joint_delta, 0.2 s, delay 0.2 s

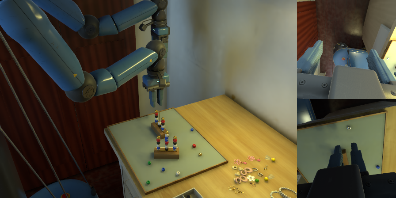R joints -21 19 83 0 -102 -72, 518 -51 90, -1 -1 -100, 100 5 -1, 20. L joints -1 38 70 0 -108 1, 645 204 196, 0 0 -100, 0 -100 0, 94. Torso joints 704. Base. Camera 141 -957 695, 30 80 -51, 93 -37 -3

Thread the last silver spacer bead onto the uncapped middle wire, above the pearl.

R478520396502588523500 L500500501500500500500 B500500500
